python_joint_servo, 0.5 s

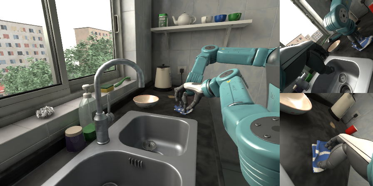R joints 110 24 -116 107 -107 100 -26, 500 -193 17, 0 -2 -100, 31 -95 1, 62, tips 16 10 125, 21 86 126, 4 87 125. L joints 79 41 -78 137 18 -67 66, 484 24 129, 39 -26 -88, -73 50 -47, 44, tips 15 -17 125, 21 -76 125, 4 -75 125. Torso joints 206. Camera 439 638 349, 37 -89 -28, -93 -38 -2
right.servo_j([1.916, 0.426, -2.033, 1.859, -1.867, 1.742, -0.445])
right.gripper.move(0.062)
right.move_thumb(0.016, 0.010, 0.125)
right.move_index(0.021, 0.086, 0.126)
right.move_middle(0.004, 0.087, 0.125)
left.servo_j([1.380, 0.713, -1.358, 2.390, 0.312, -1.169, 1.146])
left.gripper.move(0.044)
left.move_thumb(0.015, -0.017, 0.125)
left.move_index(0.021, -0.076, 0.125)
left.move_middle(0.004, -0.075, 0.125)
torso.move(0.206)

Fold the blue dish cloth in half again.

right.servo_j([1.916, 0.438, -2.038, 1.860, -1.875, 1.734, -0.456])
right.gripper.move(0.058)
right.move_thumb(0.015, 0.016, 0.124)
right.move_index(0.021, 0.083, 0.125)
right.move_middle(0.004, 0.086, 0.125)
left.servo_j([1.380, 0.712, -1.358, 2.389, 0.313, -1.170, 1.146])
left.move_index(0.021, -0.076, 0.126)
